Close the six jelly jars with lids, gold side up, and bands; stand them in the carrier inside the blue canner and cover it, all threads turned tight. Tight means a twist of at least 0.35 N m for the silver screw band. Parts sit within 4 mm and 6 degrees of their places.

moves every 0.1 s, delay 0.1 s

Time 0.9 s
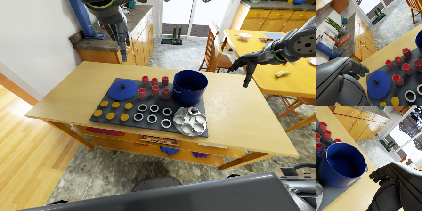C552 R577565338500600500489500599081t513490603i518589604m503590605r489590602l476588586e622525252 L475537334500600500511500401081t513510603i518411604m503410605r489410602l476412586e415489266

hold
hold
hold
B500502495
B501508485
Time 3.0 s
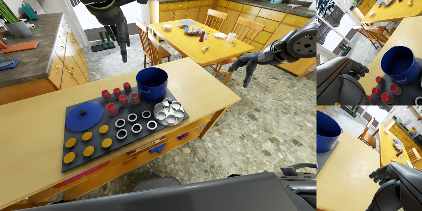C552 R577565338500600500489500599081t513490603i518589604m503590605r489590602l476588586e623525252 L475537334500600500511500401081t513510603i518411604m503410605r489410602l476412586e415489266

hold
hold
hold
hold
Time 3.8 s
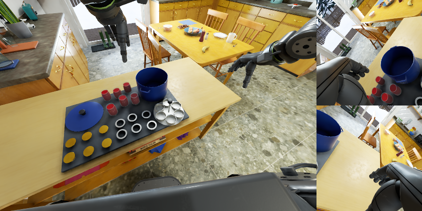C552 R577568338500600499489501599081t513490603i518589604m503590605r489590602l476588586e623527253 L475537334500600500511500401081t513510603i518411604m503410605r489410602l476412586e415489266

R492578494496497498500e511565514
R478593491496494498500e508584519
R459598487498491499500e498594523
R442591484500489500500e490597523
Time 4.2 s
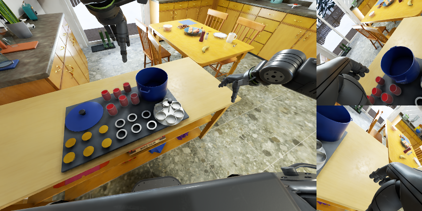C552 R573594336502600495484506599081t513490603i518589604m503590605r489590602l476588586e625549258 L475538334500600500511500401081t513510603i518411604m503410605r489410602l476412586e415489266

R431576482503488501500
R431556483505488502500
R443536486505491503500
R462519490
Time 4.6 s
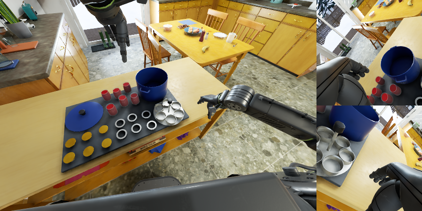C552 R554614332501600498472502596081t513490603i518589604m503590605r489590602l476588586e620574264 L474537334500600500511500401081t513510603i518411604m503410605r489410602l476412586e415489266

R480508494502497502500
hold
hold
hold
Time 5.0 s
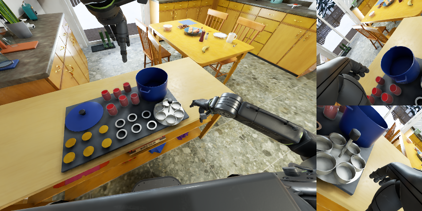C552 R549617330499600500470500595081t513490603i518589604m503590605r489590602l476588586e618579264 L475537334500600500511500401081t513510603i518411604m503410605r489410602l476412586e415489266

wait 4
R499499498
hold
hold
hold
R500499499
Li499500500m500506500r500501500
Li498500500m500528495r500517501l501507503
Li496500500m501547477r501544490l503531505
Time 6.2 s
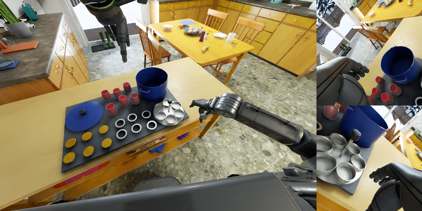C552 R549617330499600500470500595081t513490603i518589604m503590605r489590602l476588586e618579264 L475537334500600500511500401081t513510603i517411604m503414605r489411602l476412586e415489266

Li496500500m502544463r502554465l506551489
Lm502526466r502539456l505547465
Ll503525460
Lm500502493r501501483l501505474
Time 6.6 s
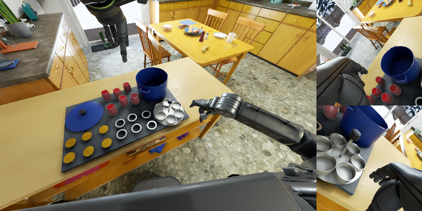C552 R549617330499600500470500595081t513490603i518589604m503590605r489590602l476588586e618579264 L475537334500600500511500401061t513510603i513412604m505462569r491467566l483467568e415489266

Lm500501495l500499491
Lm500500496r500499497l501500497
Ri499500500m500494500r500499500
Ri498500500m500472495r500483501l501493503 Ll500500499
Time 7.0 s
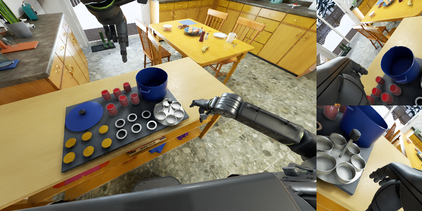C552 R549617330499600500470500595081t513490603i518589604m503590605r489590602l476588586e618579264 L475537334500600500511500401060t513511603i513412604m505463563r492466556l482467551e415489266

Ri496500500m501453477r501456489l503469505
Ri496500500m502456463r502446464l506449489
Rm502474466r502462455l505453465
Rr501486464l503475460
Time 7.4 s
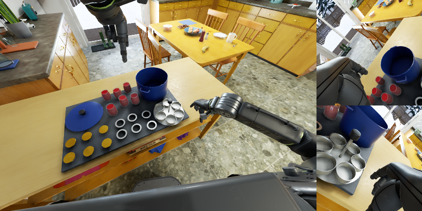C552 R549617330499600500470500595063t513490603i514589604m504541578r491539582l479546586e618579264 L475537334500600500511500401060t513511603i513412604m505463562r492466556l482467550e415489266

Rm500498493l501495474
Rm500499495r500500496l500501491
Rm500500496r500500498
Rl500500498 L500500498500501500500
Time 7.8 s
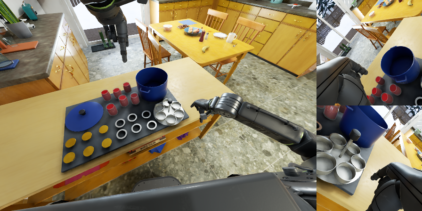C552 R549617330499600500470500595060t513489603i513588604m505536564r491534556l482533551e618579264 L475537334500600500511500401060t513511603i513412604m505463562r492466556l482467550e415489266

Rl500500499 L502503498499502500500
L506507497498504499500
L511511495496507499500e497510514
L515515493495511498500e495515519
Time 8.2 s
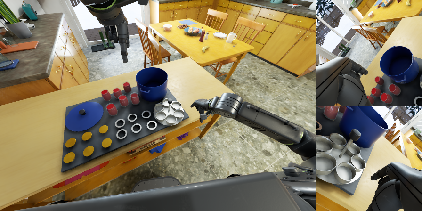C552 R549617330499600500470500595060t513489603i513588604m505537562r491534555l482533550e618579264 L476539334500600499509499400060t513511603i513412604m505463562r492466556l482467550e415490268

L519519491493514498500e493521524
L522522490492517496500e493525527
L525525487491519495500e492530530
L527526485491522494500e491536532
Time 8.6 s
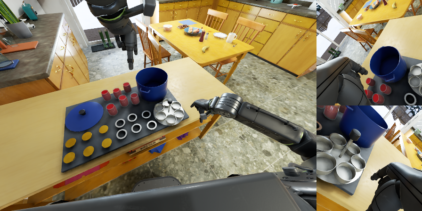C552 R549617330499600500470500595060t513489603i513588604m505537562r491534555l482533550e618579264 L482545331501600491494491401060t513511603i513412604m505463562r492466556l482467550e413497275

L529525482490524492500e489543534
L528524480490525490500e488550534
L527522479491526487500e487556533
R499499499 L524520479492526485500e486563531
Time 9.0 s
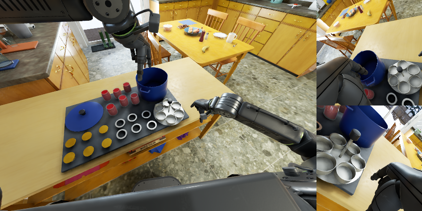C552 R549616330499600500470500595060t513489603i513588604m505537562r491534555l482533550e618579264 L491552326505598480469483407060t513511603i513412604m505463562r492466556l482467550e410510285

L520516480493526482500e485569527
L515513482494525480500e484575522
L509511485496523478500e485580516
L502509488498520476500e486584509
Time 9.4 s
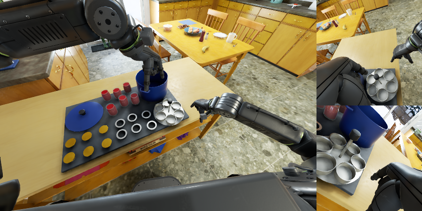C552 R549616330499600500470500595060t513489603i513588604m505537562r491534555l482533550e618579264 L498557320516594470442484420060t513511603i513412604m505463562r492466556l482467550e406532293

Re499501501 L494509493499517474500e486589501
L486510497501514474500e485590491
L476512503503509474500e486591481
L467516506504505475500e488588472
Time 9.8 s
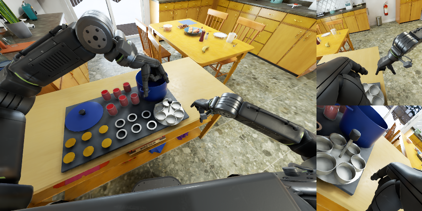C552 R549616330499600500470500595060t513489603i513588604m505537562r491534555l482533550e618578264 L497560318534587465426502433060t513511603i513412604m505463562r492466556l482467550e401558292

L459522509506500477500e488587461
L451529510507496479500e490582452
L444536509508492483500e490575443
L437543507508489487500e491567435
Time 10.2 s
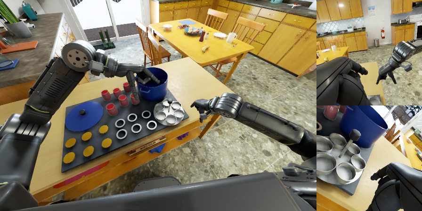C552 R549616330499600500470500595060t513489603i513588604m505537562r491534555l482533550e618578264 L486566321555578470429524434060t513511603i513412604m505463562r492466556l482467550e397584279

L432548503508487492500e491558429
L428553497507485496500e492548424
L426556490507484501500e493539421
L425558483506483505500e493528419
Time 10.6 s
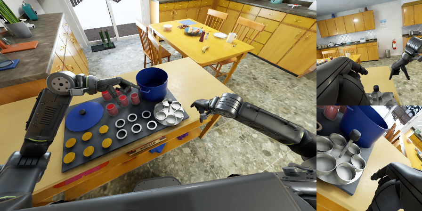C552 R549617330499600500470500595060t513489603i513588604m505537562r491534555l482533550e618579264 L466580323566574485442537428060t513511603i513412604m505463562r492466556l482467550e394601256

L425557477505484510500e493518420
L425555470504485514500e494508422
L427550465503487517500
L430546460502489519500
